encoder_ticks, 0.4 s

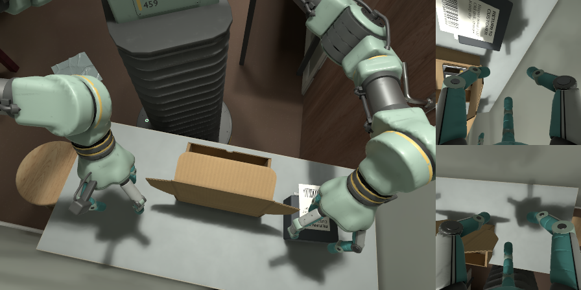R joints 109 44 -107 117 -129 93 11, 524 -216 1005, 36 -7 -93, -77 -58 -26, 73, tips 0 -44 146, 39 22 146, -39 22 147. L joints 86 18 -65 51 -132 102 22, 708 129 1013, 24 -30 -92, 90 41 10, 73, tips 0 45 147, 39 -22 147, -38 -22 146. Torso joints 357. Base. Camera 675 -84 1534, -35 16 -92, 32 95 4
3292,2546,828,3377,581,3105,2178,73,0,-44,146,39,22,146,-39,22,147,3026,2258,1309,2629,545,3208,2295,73,0,45,147,39,-22,147,-38,-22,146,357,0,0,2048

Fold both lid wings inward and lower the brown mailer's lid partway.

3292,2546,828,3378,582,3105,2178,73,0,-45,146,39,22,146,-38,23,146,3036,2212,1300,2551,537,3192,2285,73,0,45,147,39,-22,147,-38,-22,146,357,0,0,2048
